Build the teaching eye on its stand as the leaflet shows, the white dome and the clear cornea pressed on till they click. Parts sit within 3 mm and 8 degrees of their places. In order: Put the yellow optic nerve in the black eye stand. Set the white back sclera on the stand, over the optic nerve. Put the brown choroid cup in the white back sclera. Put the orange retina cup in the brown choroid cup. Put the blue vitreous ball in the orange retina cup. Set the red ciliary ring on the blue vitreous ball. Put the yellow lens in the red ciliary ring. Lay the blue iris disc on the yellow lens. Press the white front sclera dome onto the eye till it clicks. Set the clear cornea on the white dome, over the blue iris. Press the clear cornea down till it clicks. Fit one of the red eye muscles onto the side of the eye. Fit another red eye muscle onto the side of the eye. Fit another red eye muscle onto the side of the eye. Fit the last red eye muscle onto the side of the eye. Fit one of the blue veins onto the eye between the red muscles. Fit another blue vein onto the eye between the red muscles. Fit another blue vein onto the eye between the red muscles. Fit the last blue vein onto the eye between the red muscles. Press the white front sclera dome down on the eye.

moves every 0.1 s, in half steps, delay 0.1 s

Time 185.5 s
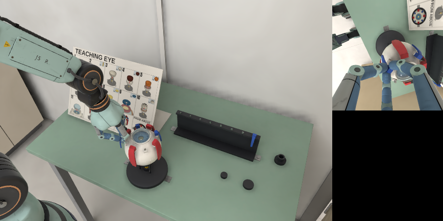C544 R458656389518598507594481529008t500491643i512505645m487505646e401535342

Rt500498502i496499499m506499498
Rt500497501i497500499m505500498
R502500501498500499500t500498501
R499502502497502498500
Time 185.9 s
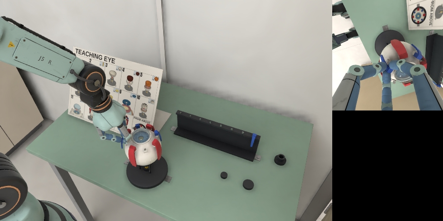C544 R459657389518598507594481529010t500488645i513505646m487505646e401535343

R497504501495502497500
R497506501
R499510502498500499500
R500510500499500497500
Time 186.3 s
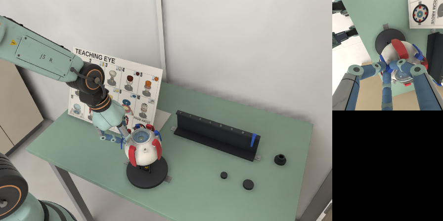C544 R458658389520598504594480529011t500487645i513505646m487505646e402535344

R500510500500500496500
R500500500500500500500i495500498m505499498
Rt500501499
Ri495499498
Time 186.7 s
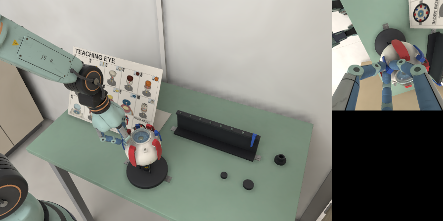C544 R458659390521598504593478529011t500487645i513505645m488505645e403535344

hold
hold
hold
Rt500499501i496501499m504500499
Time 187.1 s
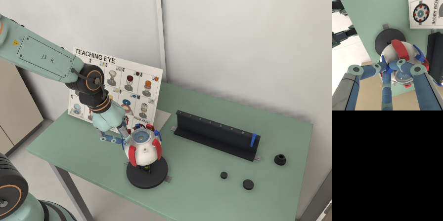C544 R458659390521598504593479529010t500488644i513505645m488505645e403535344

R500502500
R500504500
R501504498
R501506498t500501500i495499499m505499498
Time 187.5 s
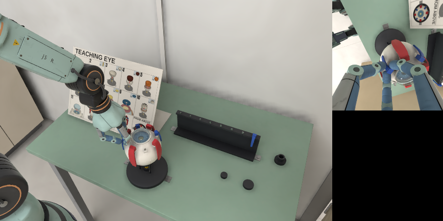C544 R458659390521598504593479529011t500487645i513505645m487505646e403535344

R500500500t500502499i494499498m506498497
hold
hold
hold
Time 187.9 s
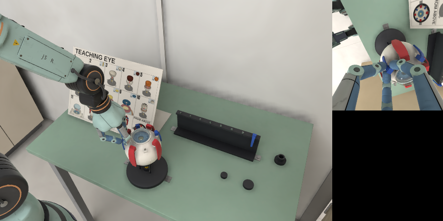C544 R458659390521598504593479529010t500488645i513505646m488505645e403535344

hold
hold
R500492500m506499497
R500486500
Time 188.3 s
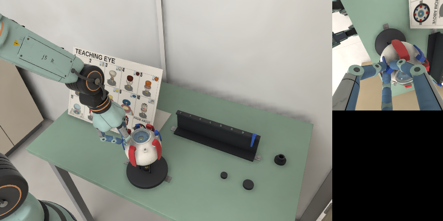C544 R458659390521598503593479529010t500489644i513505646m488505645e403535344

R500490500i493499497
R500496500
hold
hold
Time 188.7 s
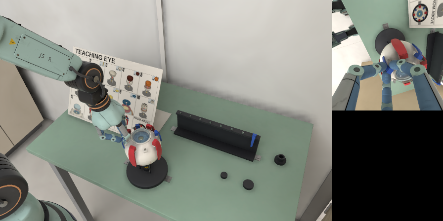C544 R458657389521598504593479529010t500489644i513505646m488505645e402535343

Ri494499497
R501500498502502504500
R501502498505502508500
R501502498506500509500
R502502497506500509500
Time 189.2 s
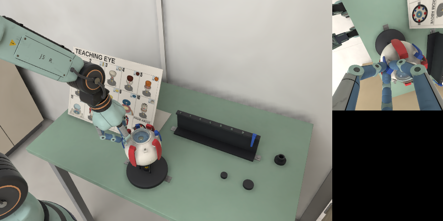C544 R458657389518598505594481528009t500489644i513505645m488505645e402535343

R502500497505502508500
R501502498505502508500i494499498
R500506500
R500510500
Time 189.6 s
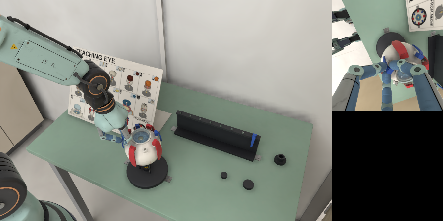C544 R458658389512599509595486526009t500489644i513505645m488505645e402535344

R500510500
R500508500
hold
R500500500t500502499i492498497m507498497
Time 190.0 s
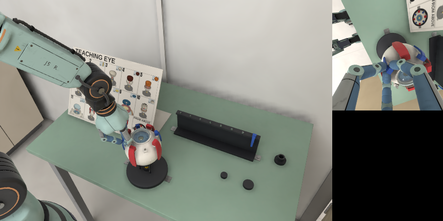C544 R458659389512599510596486526009t500489644i513505645m488504645e404535345

hold
Rm508498497
Ri492498496
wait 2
R500492500t500501500i494500498m506499498
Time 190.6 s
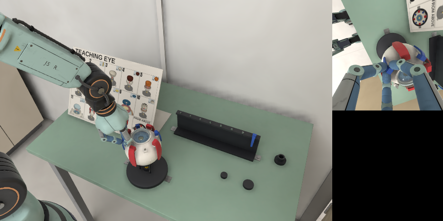C544 R458659389512599510595486526009t500489644i513505645m488504645e404535345

R500486500t500501500
R500488500t500499500m507499497
Rt500500499
hold
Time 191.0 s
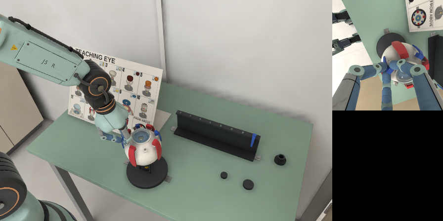C544 R458657389512599510595486526009t500489644i513505646m488505645e402535344

Rt500499501i495500498m505500498
hold
R500502500500500504500t500498501i496500499m504500499
R502504501499502509500
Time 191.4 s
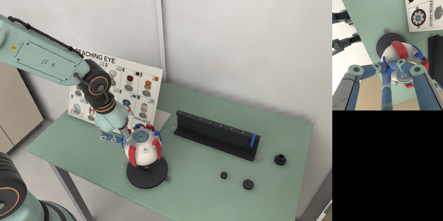C544 R458657389512599510595486526010t500488645i513505646m488505645e402535344

R501506503500502507500
R500510500t500501500i495500498
R500510500i494499497m506499497
R500508500t500503499i493498496m507498496
